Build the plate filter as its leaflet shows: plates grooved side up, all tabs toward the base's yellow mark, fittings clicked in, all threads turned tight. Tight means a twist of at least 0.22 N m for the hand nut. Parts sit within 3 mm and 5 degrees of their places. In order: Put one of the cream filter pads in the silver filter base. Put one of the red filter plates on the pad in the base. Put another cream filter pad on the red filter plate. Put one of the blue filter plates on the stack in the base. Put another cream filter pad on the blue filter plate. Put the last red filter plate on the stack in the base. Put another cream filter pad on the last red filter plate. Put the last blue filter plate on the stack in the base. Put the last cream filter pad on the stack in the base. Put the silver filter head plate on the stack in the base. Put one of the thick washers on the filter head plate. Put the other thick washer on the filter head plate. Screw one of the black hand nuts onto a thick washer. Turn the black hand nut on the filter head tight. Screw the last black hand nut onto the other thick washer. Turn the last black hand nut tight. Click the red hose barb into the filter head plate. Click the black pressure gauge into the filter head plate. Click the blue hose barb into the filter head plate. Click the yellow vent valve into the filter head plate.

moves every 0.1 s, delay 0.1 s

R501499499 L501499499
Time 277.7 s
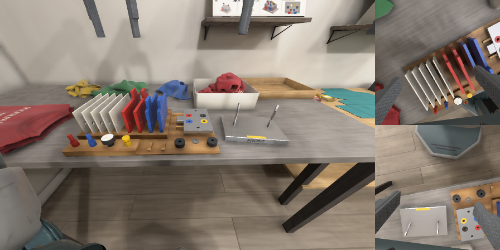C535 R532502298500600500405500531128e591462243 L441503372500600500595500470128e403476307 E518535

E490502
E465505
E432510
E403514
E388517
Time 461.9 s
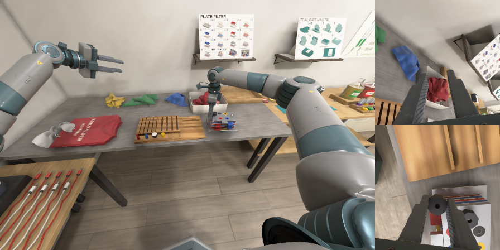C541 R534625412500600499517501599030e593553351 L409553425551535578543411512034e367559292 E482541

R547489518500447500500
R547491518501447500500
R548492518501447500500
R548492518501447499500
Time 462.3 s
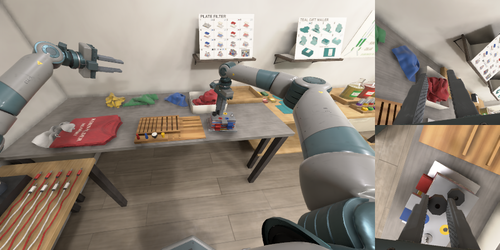C541 R549622418500600499459500591030e598553349 L409553425551535578543411512034e367559292 E482541

R548493517501447499500
R547493517501448499500
R544495516500450499500
R536499513500459499500
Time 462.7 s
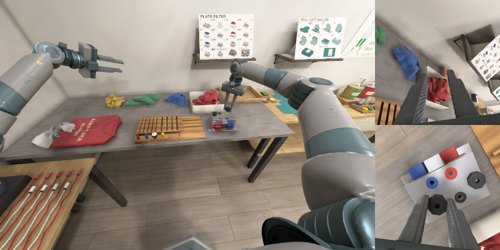C541 R565620424500600500415500553030e602553347 L409553425551535578543411512034e367559292 E482541

R526505509500469499500
R515508505501482499500
R507508502
R502505500501497500500
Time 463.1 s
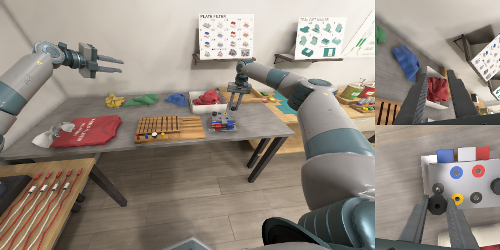C541 R573622428500600500402500522030e602554347 L409553425551535578543411512034e367559292 E482541

hold
hold
R499499498
hold
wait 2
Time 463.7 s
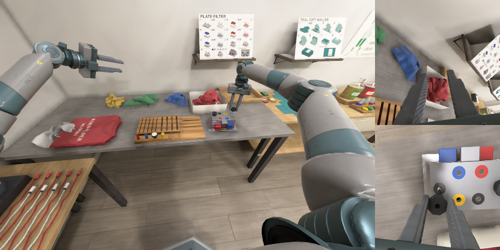C541 R573623428500600500402500520030e602554347 L409553425551535578543411512034e367559292 E482541

hold
R499498498
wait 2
R498499495
R497500491
R496501488
R496502487
R497503490499500501500
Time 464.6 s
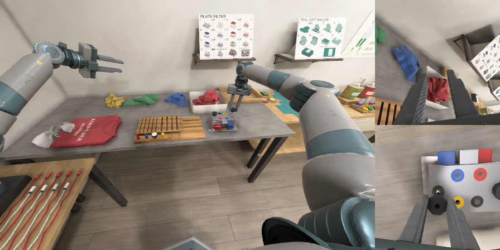C541 R573623426500600501402500520030e604555346 L409553425551535578543411512034e367559292 E482541

R498505494
R499507497
R499510498
R499509498
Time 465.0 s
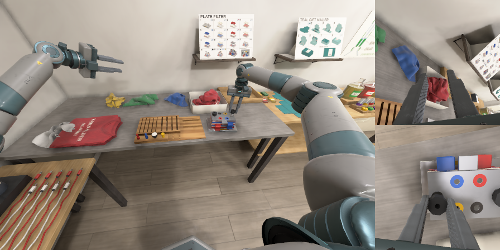C541 R572625424500600500402500520030e606556345 L409553425551535578543411512034e367559292 E482541

R499507498501503499500
R499504498500522499500e495499503 Le503501503
R499501498500544500500
R499499498500561500500
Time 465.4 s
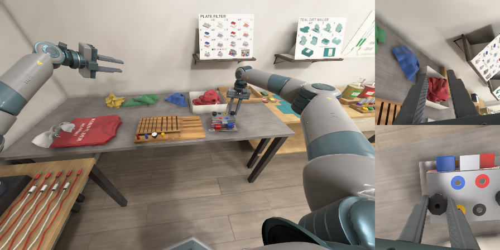C541 R572628424500600500403500526031e606557345 L409553425551535578543411512034e367559292 E482541

R499499498500568501500
R499499498500571500500
R499499498500571501500
R499499498500572501500
